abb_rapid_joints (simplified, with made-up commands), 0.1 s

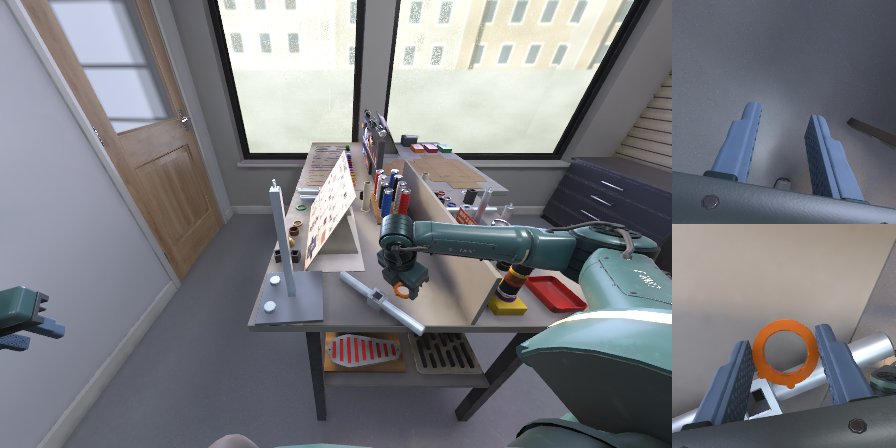R joints 66 64 -78 118 -118 99 131, 398 -341 74, 6 -33 -94, -98 -20 1, 46. L joints 94 70 -96 107 -103 73 45, 497 355 154, 34 3 -94, 11 -99 1, 34. Torso joints 359. Base. Head -22 34. Camera 111 -34 526, 77 -32 -56, -38 -92 0
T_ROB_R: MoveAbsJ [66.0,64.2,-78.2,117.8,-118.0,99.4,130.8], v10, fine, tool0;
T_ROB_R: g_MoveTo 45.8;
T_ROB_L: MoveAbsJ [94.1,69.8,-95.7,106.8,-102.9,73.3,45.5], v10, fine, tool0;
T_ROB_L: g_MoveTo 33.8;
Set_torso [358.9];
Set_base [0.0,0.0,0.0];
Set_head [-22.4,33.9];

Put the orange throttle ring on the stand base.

T_ROB_R: MoveAbsJ [66.3,53.4,-78.1,115.7,-118.2,104.5,137.9], v500, fine, tool0;
T_ROB_R: g_MoveTo 36.1;
Set_base [0.0,-0.1,0.0];
